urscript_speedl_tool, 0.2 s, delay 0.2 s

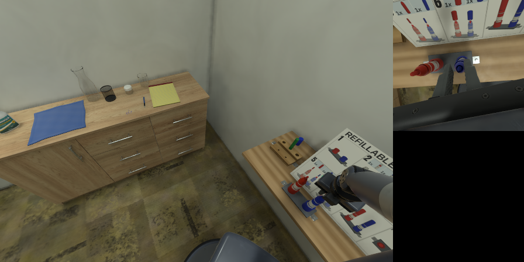R 467 584 204, 29 94 20, 57 0 -82, 21. Base. Camera 732, 0 75 66, 100 0 0

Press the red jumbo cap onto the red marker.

speedl(in_tool([-0.002, 0.111, -0.061, -0.08, -0.01, 0.24]), a=5)
rq_move(138)
set_base([0.000, 0.000, 0.00])
